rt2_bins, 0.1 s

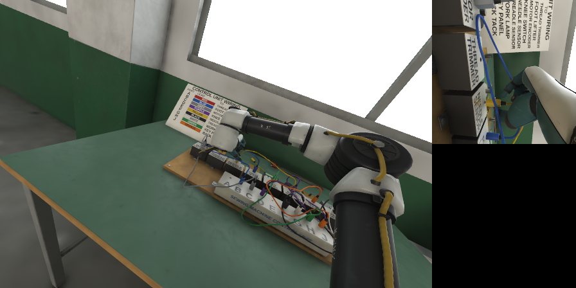R 472 -630 100, -41 -66 -63, 74 -64 20, 12, tips 15 28 124, 15 66 125, 6 44 73, -10 40 63, -21 40 57. Base. Head -52 10. Camera 267 -78 372, 48 -78 -41, -72 -61 33

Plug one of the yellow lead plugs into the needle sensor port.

0 129 129 129 128 128 128 216 128 130 128 128 128 128 128 128 128 128 128 128 128 128 128 128 128 128 128 128
